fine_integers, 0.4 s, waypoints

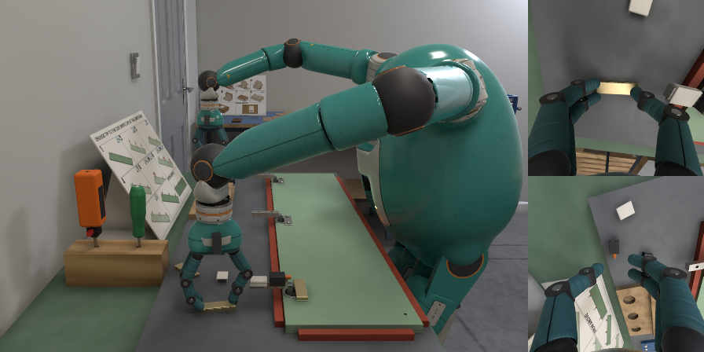R 570 -361 116, 0 0 -100, -98 18 0, 34, tips 0 -26 145, 12 25 147, -12 25 147. L 488 429 42, 0 0 -100, -98 -18 0, 42, tips 0 29 146, 12 -30 146, -12 -30 147. Base. Camera 421 1135 461, -2 -96 -27, -100 2 1
56971,-36132,11583,20120,-24111,-85,3377,0,-2622,14546,1152,2459,14660,-1152,2471,14668,48808,42893,4192,-24080,20169,86,4186,0,2902,14559,1152,-3008,14621,-1151,-2980,14714,0,0,0

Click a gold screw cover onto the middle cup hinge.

56987,-36142,11579,20119,-24111,-84,3411,0,-2630,14507,1151,2507,14647,-1152,2521,14654,47773,40911,10192,-24980,19127,19,2685,0,613,13762,1152,-1523,14226,-1151,-1071,14123,-1,17,0
